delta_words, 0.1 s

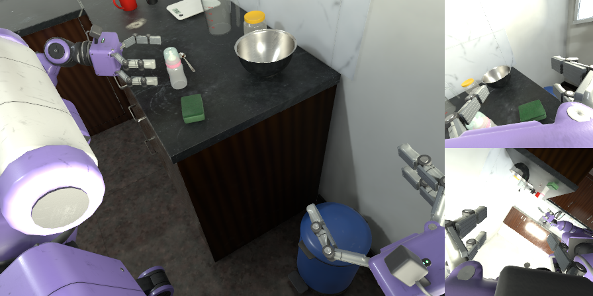R 139 387 252, -25 7 97, -90 36 -26, 128. L -229 440 736, 98 19 5, 3 7 -100, 128. Camera 1475, -10 75 66, 99 13 0

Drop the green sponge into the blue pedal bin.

R right 0 L right 6 down 24 near 4 tipnear 5 cw 3 tipleft 7
